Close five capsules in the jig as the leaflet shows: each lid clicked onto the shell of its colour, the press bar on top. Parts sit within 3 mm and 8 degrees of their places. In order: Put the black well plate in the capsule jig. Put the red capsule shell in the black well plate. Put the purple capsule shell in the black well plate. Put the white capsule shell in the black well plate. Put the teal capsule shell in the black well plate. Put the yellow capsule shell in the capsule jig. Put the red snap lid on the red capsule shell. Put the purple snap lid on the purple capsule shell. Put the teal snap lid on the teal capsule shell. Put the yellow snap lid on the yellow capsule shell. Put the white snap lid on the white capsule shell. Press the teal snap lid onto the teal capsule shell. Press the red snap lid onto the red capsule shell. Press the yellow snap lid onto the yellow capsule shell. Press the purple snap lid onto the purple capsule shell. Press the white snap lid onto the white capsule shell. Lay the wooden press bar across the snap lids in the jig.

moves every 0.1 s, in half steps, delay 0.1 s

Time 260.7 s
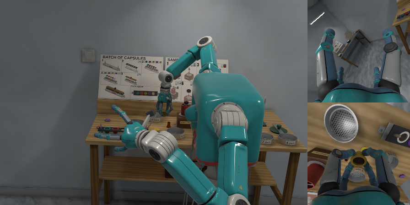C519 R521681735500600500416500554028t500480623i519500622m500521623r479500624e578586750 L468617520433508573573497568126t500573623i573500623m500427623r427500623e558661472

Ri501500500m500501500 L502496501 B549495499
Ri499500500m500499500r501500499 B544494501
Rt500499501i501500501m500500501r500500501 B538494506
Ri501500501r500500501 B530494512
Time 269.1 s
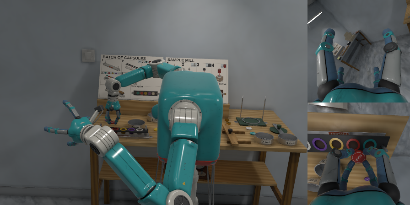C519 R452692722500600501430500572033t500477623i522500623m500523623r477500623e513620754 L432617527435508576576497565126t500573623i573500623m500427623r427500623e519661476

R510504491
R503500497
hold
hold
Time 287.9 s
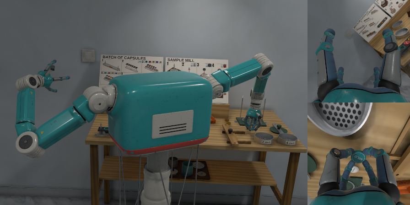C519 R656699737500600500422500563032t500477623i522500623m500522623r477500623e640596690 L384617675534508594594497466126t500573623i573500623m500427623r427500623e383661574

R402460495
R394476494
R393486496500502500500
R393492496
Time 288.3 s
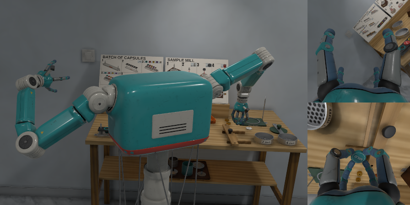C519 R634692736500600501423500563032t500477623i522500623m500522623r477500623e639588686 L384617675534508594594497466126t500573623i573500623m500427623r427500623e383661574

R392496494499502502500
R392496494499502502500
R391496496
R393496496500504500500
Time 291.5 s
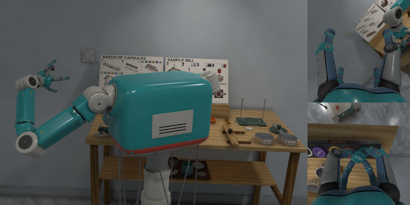C519 R447691717500600500430500572032t500477623i522500623m500522623r477500622e520634715 L384617675534508594594497466126t500573623i573500623m500427623r427500623e383661574

Ri492501497r507501498
Ri493501497r508501497
Ri493501497r508501497
Ri493501497r508501497
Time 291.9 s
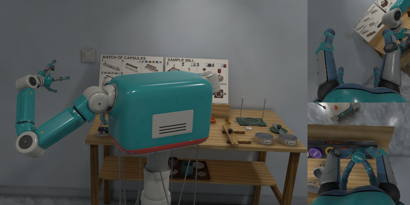C519 R445691717500600501431499572032t500477623i522500623m500522623r477500623e517633713 L384617675534508594594497466126t500573623i573500623m500427623r427500623e383661574

R496508505i493501498r507501498
R494520511i493501498r507501498
R493528513500502500500i493501498r507501498
R494528511i492501497r508501497
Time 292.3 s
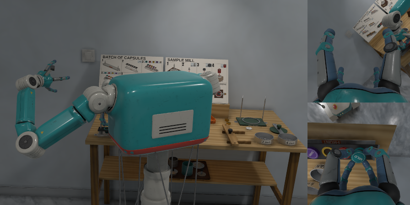C519 R444694719500600501431499572032t500477623i522500623m500522623r477500623e516634711 L384617675534508594594497466126t500573623i573500623m500427623r427500623e383661574

R496524505i492501497r508501497
R499516502t500503499i494501498m500494498r506501498
Rt500501500i498500500m500498500r502500500
R501500498t500499500i501500500m500501500r499500500
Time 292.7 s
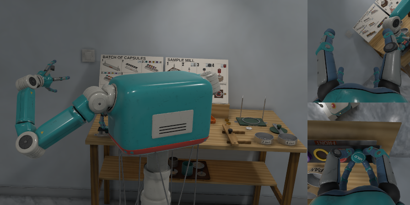C519 R444699720500600501431499572033t500476623i522500623m500522623r477500623e514636709 L384617675534508594594497466126t500573623i573500623m500427623r427500623e383661574

Rt500498500i502500500m500502500r498500500
Rt500496500i503500500m500503500r497500500
Rt500495500i504500500m500504500r496500500
Ri505500500m500505500r496500500
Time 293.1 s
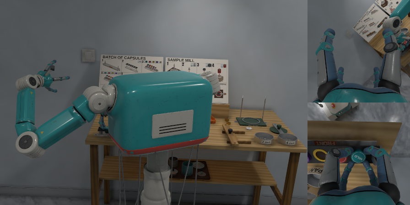C519 R444699720500600501431499572038t500473623i525500624m500525624r474500623e514636709 L384617675534508594594497466126t500573623i573500623m500427623r427500623e383661574

hold
Rr498500500
hold
R502494501
R504482501
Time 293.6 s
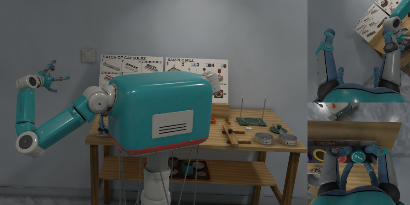C519 R444699720500600501431499572046t500470623i529500624m500529624r471500623e514636709 L384617675534508594594497466126t500573623i573500623m500427623r427500623e383661574

R508470501
R530468506e531486538
R553472517e557494554
R576480525e574504560
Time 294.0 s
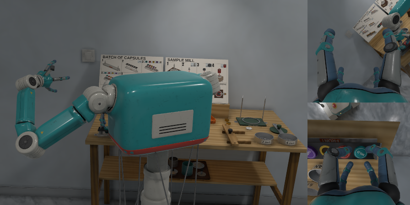C519 R446694721499600501431499572046t500470623i529500624m500529624r470500623e518634713 L384617675534507594594497466126t500573623i573500623m500427623r427500623e383661574

R590490527
R596498529
R596500529
R596504529
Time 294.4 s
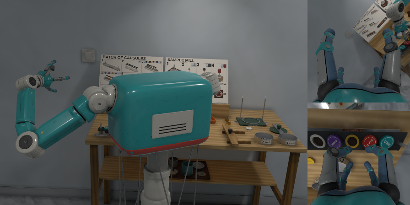C519 R465692727499600501431499573046t500470623i529500624m500529624r470500623e537636726 L384617675534508594594497466126t500573623i573500623m500427623r427500623e383661574

R596506529
R594506529
R594506529e592496515
R594506529
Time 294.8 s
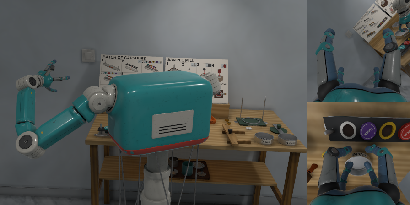C519 R487694733500600501431499572046t500470623i529500624m500529624r470500623e558638732 L384617675534508594594497466126t500573623i573500623m500427623r427500623e383661574

R592508528
R586512526
R579516523
R555516517
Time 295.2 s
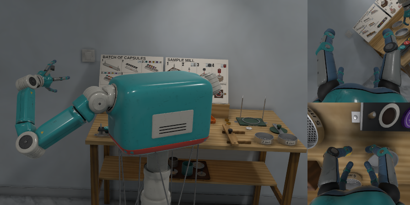C519 R507696739500600500431500572046t500470623i529500624m500529624r470500623e578637733 L384617675534508594594497466126t500573623i573500623m500427623r427500623e383661574

R533516509
R513508505
hold
R500498500
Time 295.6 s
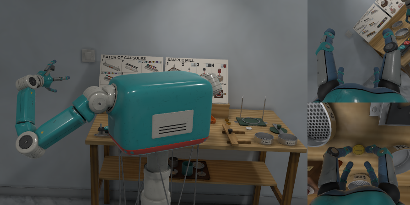C519 R516700742500600500431500572046t500470623i529500624m500529624r470500623e586638732 L384617675534508594594497466126t500573623i573500623m500427623r427500623e383661574

hold
R501500498
R501510498
R500524500499500502500
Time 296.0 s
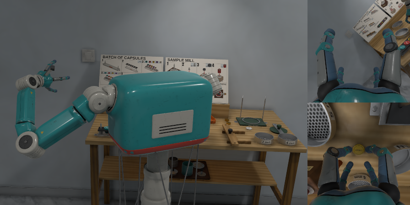C519 R516700742500600500431500572046t500470623i529500624m500529624r470500623e586638732 L384617675534508594594497466126t500573623i573500623m500427623r427500623e383661574

R500538500
R500542500
R500534500
R500520500t500505500i495500500m500494500r504500500
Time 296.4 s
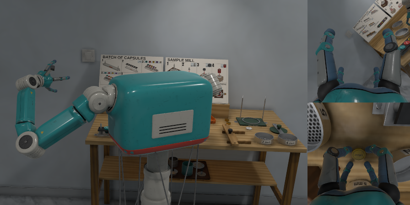C519 R516708742500600500431500572046t500470623i529500624m500529624r470500623e585642731 L384617675534508594594497466126t500573623i573500623m500427623r427500623e383661574

R501510498t500506500i494500500r505500500
Rt500506500i494500500m500494500
Rt500506499i494500499m500493499r505500500
R501506498t500506499i494500499m500493499r505500500
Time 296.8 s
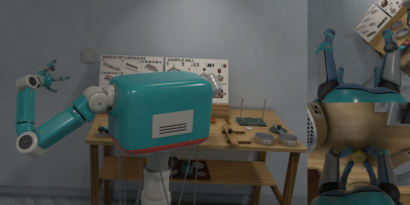C519 R516710742500600500431499572038t500474624i525500624m500525624r473500623e585643730 L384617675534507594594497466126t500573623i573500623m500427623r427500623e383661574

R501504498t500504500i494500500m500496500r505500500
R501502498t500501499i499500499m500498499r501500499
R501500498t500505498i494500497m500492497r506500498
R501496498i493500496r507500497
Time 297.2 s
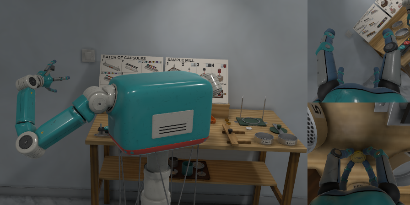C519 R516710742500600500431500572033t500476624i522500624m500523624r475500623e585643730 L384617675534508594594497466126t500573623i573500623m500427623r427500623e383661574

R498482495i493500497m500492497
R490466492r506500498
R467456484t500505498
R444454472
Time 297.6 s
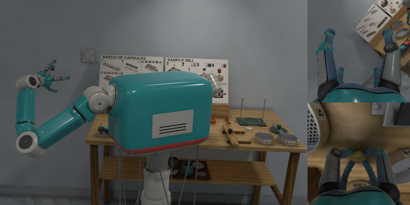C519 R515707741499600500431500572032t500476623i522500623m500522623r476500623e585642731 L384617675534508594594497466126t500573623i573500623m500427623r427500623e383661574

R428458464e430488511
R419464459
R416468456
R413472457
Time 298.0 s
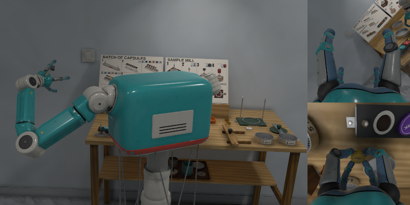C519 R499698734499600500431500572032t500477623i522500623m500522623r476500623e571639733 L384617675534508594594497466126t500573623i573500623m500427623r427500623e383661574

R413474457
R415476457
R419482459
R426488463
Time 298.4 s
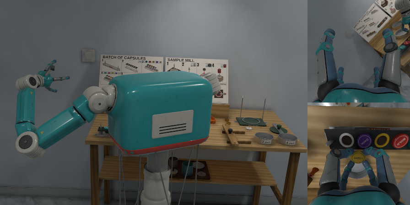C519 R480693725499600500431500572032t500477623i522500623m500522623r476500623e551639731 L384617675534508594594497466126t500573623i573500623m500427623r427500623e383661574

R448498473
R470504483
R487504493500500500500
R497500497
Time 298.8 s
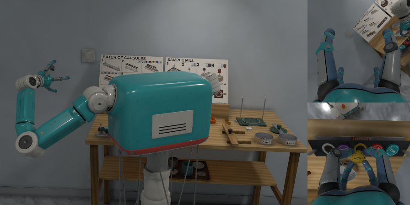C519 R467693719499600500431500572032t500477623i522500623m500522623r476500623e538638726 L384617675534508594594497466126t500573623i573500623m500427623r427500623e383661574

hold
R501498498
R500500500
R497512497
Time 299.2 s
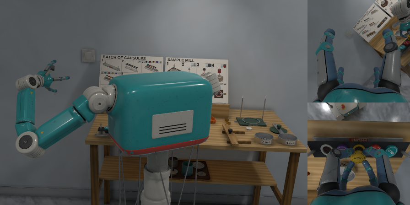C519 R467693719499600500431500572032t500477623i522500623m500522623r476500623e538638726 L384617675534508594594497466126t500573623i573500623m500427623r427500623e383661574

R496526492
R498528493
R501520498t500504499i495500499m500494498r504500499
R500510500t500501500i498500500m500498500r501500500
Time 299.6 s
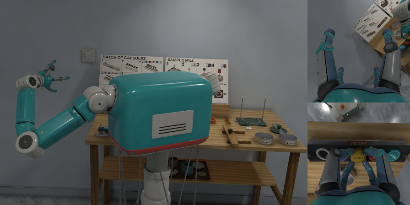C519 R466698718500600500431500572032t500477623i522500623m500522623r476500623e538641725 L384617675534508594594497466126t500573623i573500623m500427623r427500623e383661574

Rt500499500i501500500m500501500r499500500
Rt500498500i502500500m500502500r498500500
Rt500497500i503500500m500503500r497500500
Rt500496500i504500500m500504500r496500500
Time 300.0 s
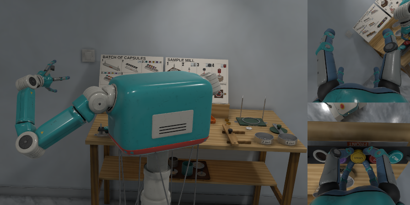C519 R466699719500600500431500572035t500475623i523500623m500524624r474500623e538642724 L384617675534508594594497466126t500573623i573500623m500427623r427500623e383661574

Rt500496500i506500500m500506500
Rr498500500
hold
hold
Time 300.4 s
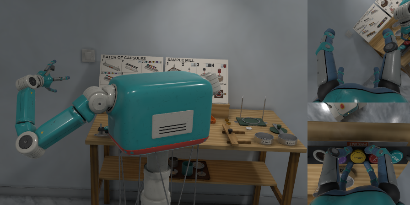C519 R466699719499600500431500572045t500471623i528500623m500529624r471500623e538642724 L384617675534508594594497466126t500573623i573500623m500427623r427500623e383661574

R501494498
R503478499
R506460500e504476512
R523444506
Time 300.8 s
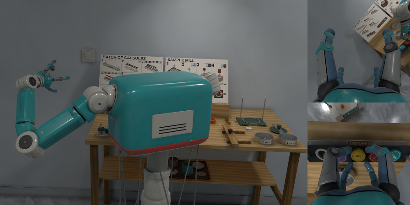C519 R467696718499600500431500572047t500470623i530500623m500530624r471500623e538641725 L384617675534508594594497466126t500573623i573500623m500427623r427500623e383661574

R547438510
R573448515m500499499
R593466518
R603486521
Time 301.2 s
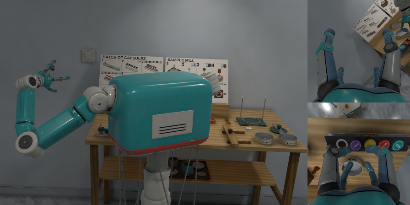C519 R479685721499600500431499572046t500470623i530500623m500530623r471500623e547635730 L384617675534508594594497466126t500573623i573500623m500427623r427500623e383661574

R605496522
R605502522
R603506521
R601508521e604488494
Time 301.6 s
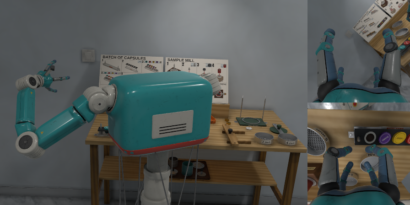C519 R502685726499600500431500572045t500470623i530500623m500529623r471500623e571635734 L384617675534508594594497466126t500573623i573500623m500427623r427500623e383661574

R601508521
R603508521
R603508521
R603508521
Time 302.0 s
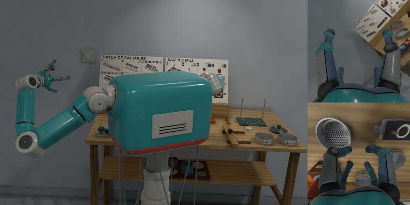C519 R525687730499600500431500572045t500470623i530500623m500529623r471500623e594632731 L384617675534508594594497466126t500573623i573500623m500427623r427500623e383661574

R603508519
R603508519502500501500
R603508521
R603508521
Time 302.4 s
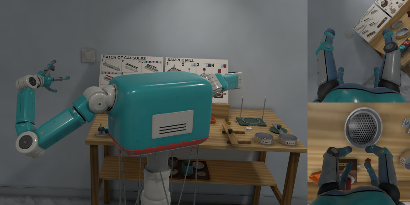C519 R548689735499600500431499572045t500470623i530500623m500529623r470500623e616626722 L384617675534508594594497466126t500573623i573500623m500427623r427500623e383661574

R603508521
R600508523e550446448
R601508521e541448451
R603508521e534450452
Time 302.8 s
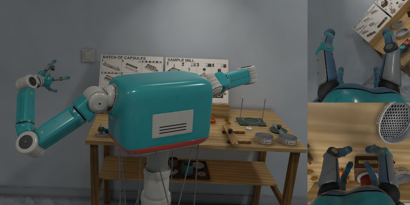C519 R571691740499600500431499572045t500470623i530500623m500529623r470500623e630615710 L384617675534507594594497466126t500573623i573500623m500427623r427500623e383661574

R603510521
R603508521
R603508521
R603508521
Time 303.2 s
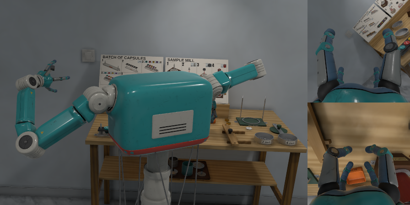C519 R594693744499600500431499572045t500470623i530500623m500529623r470500623e637605700 L384617675534508594594497466126t500573623i573500623m500427623r427500623e383661574

R603510521
R603510521
R603510521
R603508521
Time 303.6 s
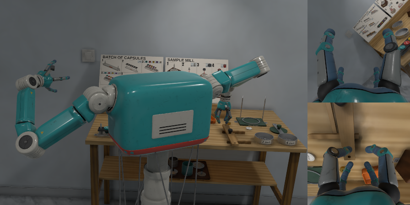C519 R617696749499600500431499572045t500470623i530500623m500529623r470500623e638600695 L384617675534508594594497466126t500573623i573500623m500427623r427500623e383661574

R603508521
R603510519
R603510519
R597508519
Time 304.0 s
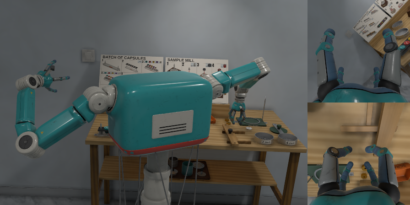C519 R641698754500600500431500572045t500470623i530500623m500529623r470500623e639602695 L384617675534508594594497466126t500573623i573500623m500427623r427500623e383661574

R587508518
R567506515
R545504510
R522500504
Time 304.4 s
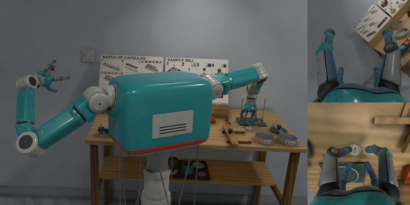C519 R658699757499600500431499572045t500470623i530500623m500529623r470500623e639610697 L384617675534508594594497466126t500573623i573500623m500427623r427500623e383661574

hold
hold
R503508497
R504522495500502500500
